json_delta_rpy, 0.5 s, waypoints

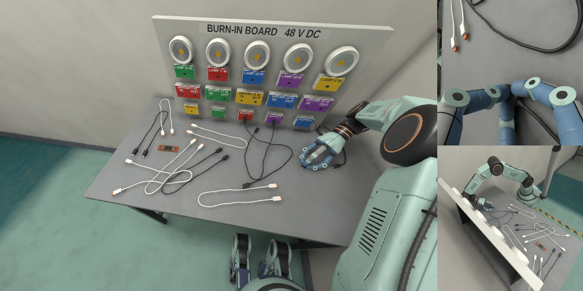R 415 -72 813, -52 56 -65, 44 -47 -76, 8, tips 0 -9 143, 12 3 144, -13 3 144. Base. Head 10 54. Camera 73 223 1324, 59 10 -80, 17 -99 0

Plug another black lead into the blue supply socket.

{"arm": {"position": {"x": 0.1, "y": 0.0, "z": 17.9}, "grip": 0.00, "thumb": {"thumb_x": 0.0, "thumb_y": 3.1, "thumb_z": -1.4}, "index": {"index_x": -11.3, "index_y": -2.2, "index_z": -4.9}, "middle": {"middle_x": 12.0, "middle_y": -1.1, "middle_z": -6.0}}, "base": {"forward": 0.1, "left": 0.0, "turn_left": 0.0}}
